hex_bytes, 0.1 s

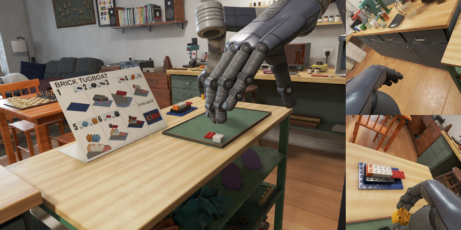R 133 289 1271, 0 100 0, -29 0 96, 24, tips 15 26 124, 24 64 125, 6 67 126, -10 43 56, -22 42 51. L 105 101 362, 0 100 0, 97 0 26, 96, tips 15 12 123, 21 -106 124, 4 -106 125, -13 -107 122, -28 -104 102. Base. Camera 396, -2 29 96, 100 6 0

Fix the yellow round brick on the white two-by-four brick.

85287B80A7FA803721E6780080D7F38008008008017F47F5800800800800800800800800800800800800000800800800800800800800800800800800800800800800800800800
